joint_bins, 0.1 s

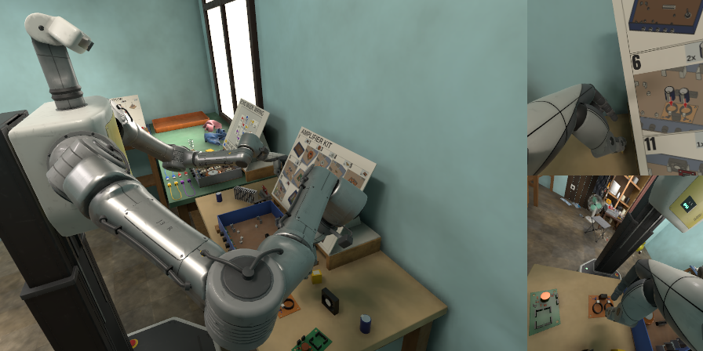R joints 39 66 -41 110 111 -101 -100, 466 -339 124, 0 0 -100, -86 50 0, 6, tips 16 34 135, 17 66 135, 7 47 80, -11 43 71. L joints 29 36 -38 102 18 -63 75, 708 190 89, 16 -36 -92, -96 -27 -7, 20, tips 14 -25 134, 17 -76 135, 6 -47 80, -11 -43 71. Torso joints 731. Base. Camera 214 -849 684, 31 84 -44, 92 -38 -8

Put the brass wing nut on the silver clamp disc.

128 128 128 128 128 128 128 17 128 128 128 128 128 128 128 128 128 128 128 128 126 125 127 121 125 134 127 49 128 128 128 128 128 128 128 128 128 128 128 128 128 128 128 128
